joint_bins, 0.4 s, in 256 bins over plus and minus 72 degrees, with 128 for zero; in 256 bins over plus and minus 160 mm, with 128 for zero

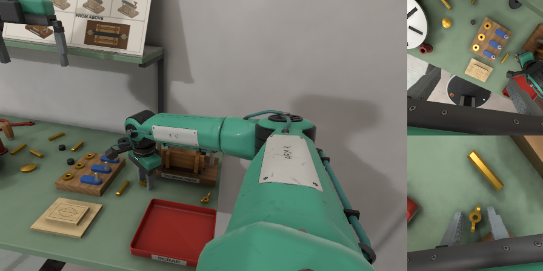R joints 79 34 -97 84 -98 77 -75, 650 -188 13, 0 -1 -100, 81 59 0, 40. L joints 114 13 -100 64 113 -96 51, 683 47 374, 0 0 -100, 0 -100 0, 110. Torso joints 598. Camera 119 -240 503, 84 -19 -50, -17 -98 10

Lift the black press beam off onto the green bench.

136 132 133 132 134 138 143 92 128 128 128 128 128 128 128 255 128
